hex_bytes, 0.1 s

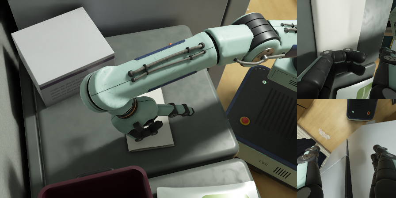R 451 657 1321, 0 100 0, -50 0 -86, 152, tips 0 -92 177, 15 90 178, -15 90 178. L 57 877 448, 41 90 15, 85 -43 29, 58, tips 0 106 168, 15 25 119, -15 26 119. Camera 1810, 4 85 53, 100 -5 0

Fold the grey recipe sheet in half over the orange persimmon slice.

8008008008008008000008008008008008008008008008007FA80D7E57FE7F77FC9E8800800800800800800800800800
